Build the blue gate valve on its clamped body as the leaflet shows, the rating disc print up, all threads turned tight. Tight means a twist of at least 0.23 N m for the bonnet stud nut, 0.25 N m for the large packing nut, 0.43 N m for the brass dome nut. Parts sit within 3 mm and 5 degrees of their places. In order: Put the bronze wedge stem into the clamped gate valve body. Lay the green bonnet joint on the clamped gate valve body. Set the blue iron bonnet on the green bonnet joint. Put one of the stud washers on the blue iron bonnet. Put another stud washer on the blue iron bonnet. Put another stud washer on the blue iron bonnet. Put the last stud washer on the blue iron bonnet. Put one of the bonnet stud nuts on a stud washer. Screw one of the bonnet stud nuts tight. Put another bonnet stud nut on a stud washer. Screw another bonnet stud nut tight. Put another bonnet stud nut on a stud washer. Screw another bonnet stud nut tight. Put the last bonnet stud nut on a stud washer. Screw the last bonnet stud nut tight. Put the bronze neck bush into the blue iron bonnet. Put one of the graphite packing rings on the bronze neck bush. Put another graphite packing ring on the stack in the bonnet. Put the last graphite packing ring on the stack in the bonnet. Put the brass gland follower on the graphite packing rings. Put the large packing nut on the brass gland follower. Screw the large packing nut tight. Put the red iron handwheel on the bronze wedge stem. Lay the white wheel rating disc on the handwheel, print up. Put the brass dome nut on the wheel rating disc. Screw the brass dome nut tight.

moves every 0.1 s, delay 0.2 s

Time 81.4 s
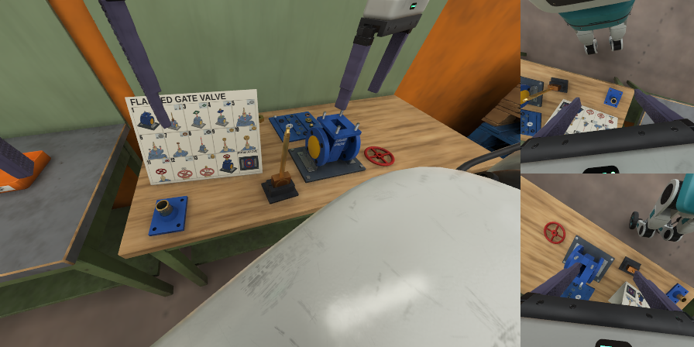C549 R559546355500600500422500438128e608492300 L455530292500600500422500438128e419476227 E462549

hold
R500497500 L500497500
R500490500e500491500 L500490500e500491500
R500483500e500482500 L500483500e500482500
R500480500e501479500 L500480500e500478500
R500484500e501483500 L500484500e499482500
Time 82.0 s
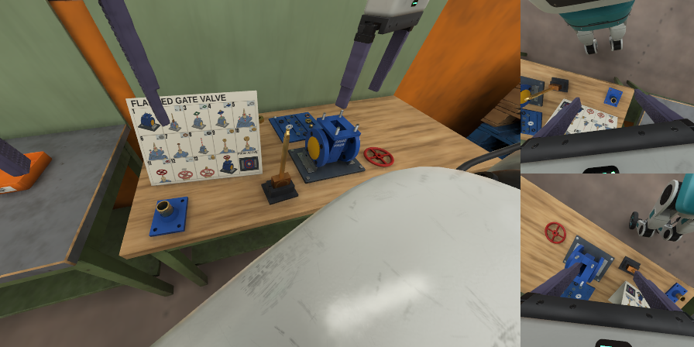C549 R559545355500600500422500438128e608493300 L455529292500600500422500438128e420477227 E462549

R500491500e501490500 L500491500e499490500
hold
hold
hold
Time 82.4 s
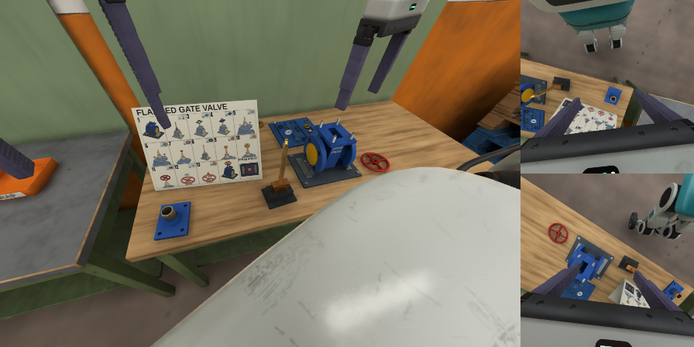C549 R559546355500600500422500438128e608492300 L455530292500600500422500438128e419476227 E462549

hold
R496501499500497500494
R492502498500493500483
R487503497500489500500
R483503497500485500470
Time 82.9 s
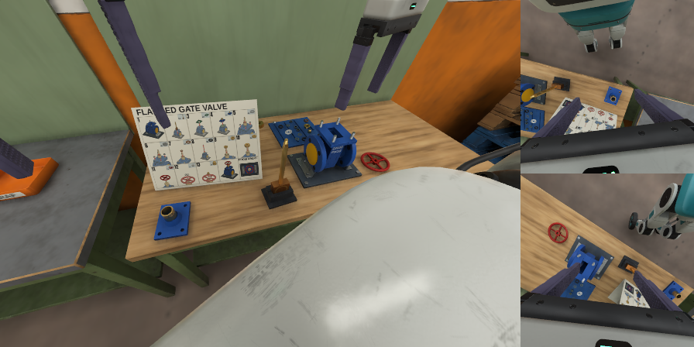C549 R559546355500600500422500437128e608492301 L455530292500600500422500438128e419476227 E462549

R481504496500483500500
R480504496500483500483
R479504496500482501500
R479504495500482501487
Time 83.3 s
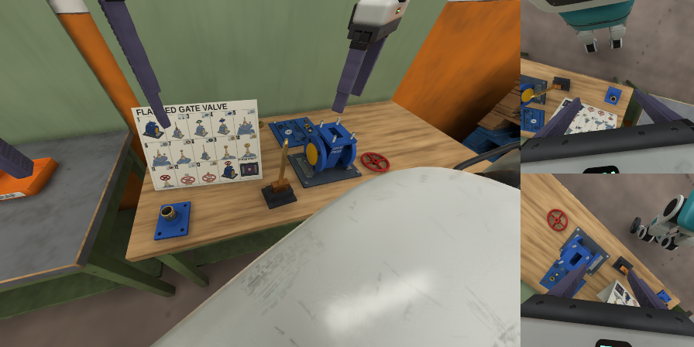C549 R551548353501600500438500422098e606492304 L455530292500600500422500438128e419476227 E462549

R479504495500482500500
R479504496500482500488
R480504496500482501500 L500500500
R480504495500482501490
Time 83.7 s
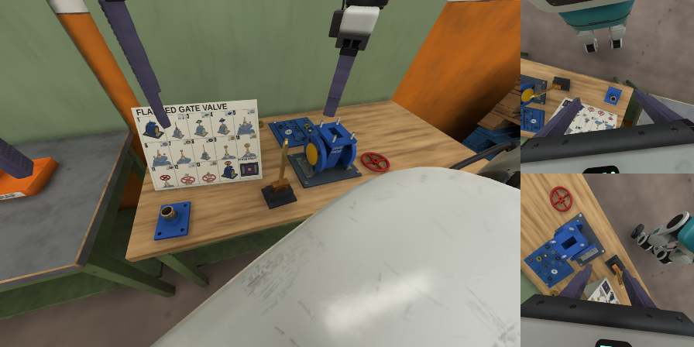C549 R543549351500600500458500409072e602491308 L455530292500600500422500438128e419476227 E462549

R479504495500483500500
R479504496500483500500
R479504496500482501500
R480504495500482501500
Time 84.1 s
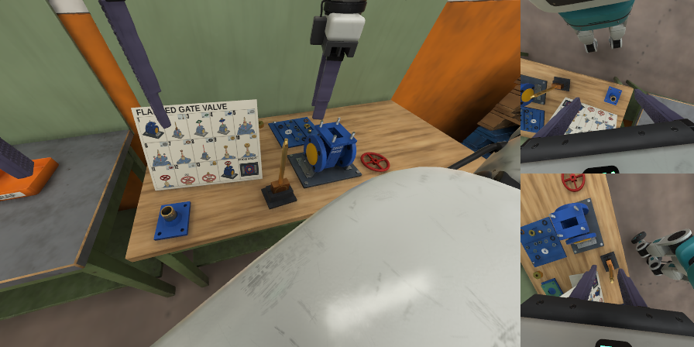C549 R533551349501600500487500401050e597489311 L455530292500600500422500438128e419476227 E462549

R480504496500482501500
R479506496500482500500
R481514496500484500500
R484523497500487501500
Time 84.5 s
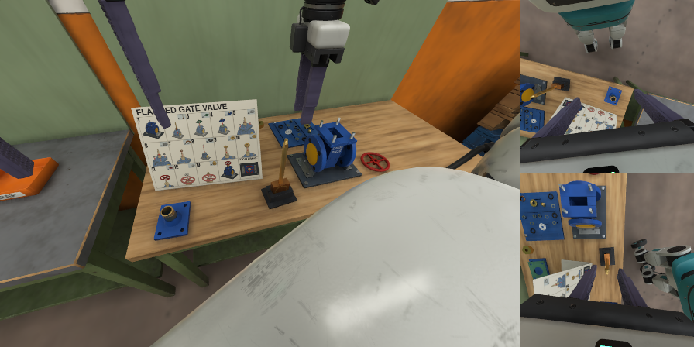C549 R524553347500600500515500401050e592487314 L455530292500600500422500438128e419476227 E462549

R491526498500492501500
R497522499
R500513500
hold
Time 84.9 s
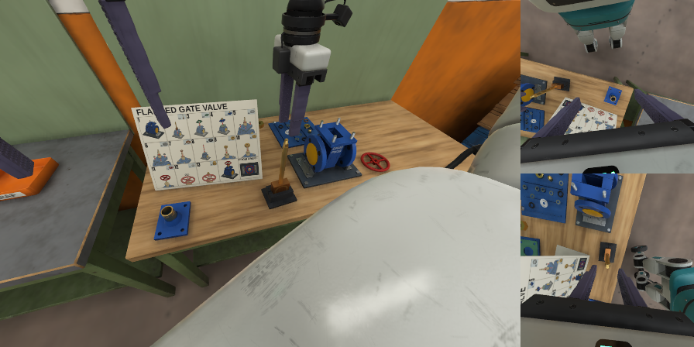C549 R518562346501600500534500406050e587487318 L455530292500600500422500438128e419476227 E462549

hold
hold
hold
R500508500
R500518500
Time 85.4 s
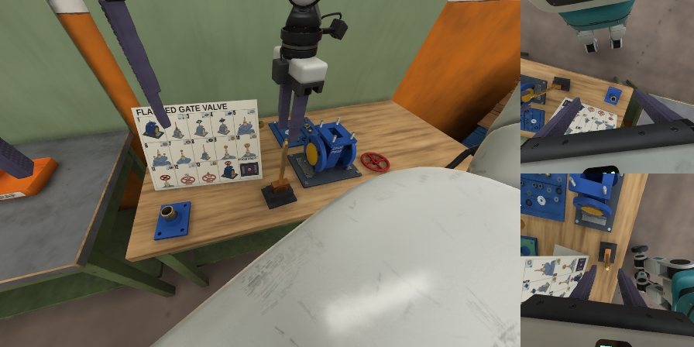C549 R518565346500600500534500406050e587488319 L455530292500600500422500438128e419476227 E462549

R501525500
R500528500
R500529500
R500527500
